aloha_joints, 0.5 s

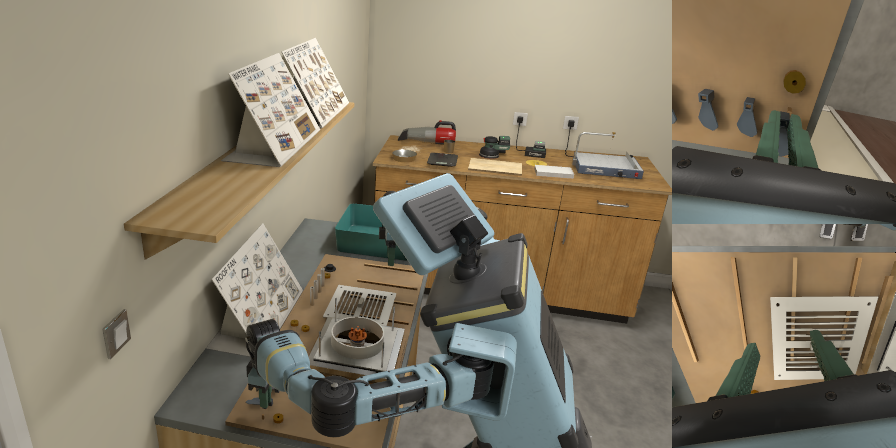R joints 121 79 -75 116 100 -106 22, 403 -410 184, 0 2 -100, -29 96 2, 60. L joints 117 44 -91 86 89 -90 45, 571 284 72, 1 1 -100, -5 100 1, 11. Torso joints 410. Base. Camera 33 1363 1141, 28 -86 -42, -95 -32 2
[2.036, 0.776, -1.585, 1.509, 1.560, -1.564, 0.788, 0.10, 2.104, 1.374, -1.303, 2.017, 1.749, -1.856, 0.378, 0.54, 0.410, 0.000, 0.000, 0.000]

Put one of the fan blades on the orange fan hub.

[2.148, 0.632, -1.518, 1.646, 1.657, -1.693, 0.980, 0.00, 2.105, 1.374, -1.302, 2.017, 1.750, -1.857, 0.378, 0.54, 0.410, 0.000, 0.000, 0.000]
